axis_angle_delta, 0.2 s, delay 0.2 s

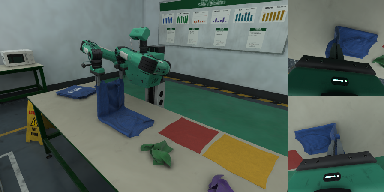R 566 42 1099, 0 -9 -100, 5 -100 8, 7. L 343 29 1100, 0 -8 -100, -5 100 -8, 2. Base. Camera 1148 1065 1459, -67 -64 -37, -70 72 0

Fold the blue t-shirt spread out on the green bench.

right position: 0.0 -0.3 0.0; gripper: 0.7
left position: 0.0 -0.3 0.0; rotation: -0.99 -0.05 0.11 0.1; gripper: 0.0
base: 0.0 0.2 0.0
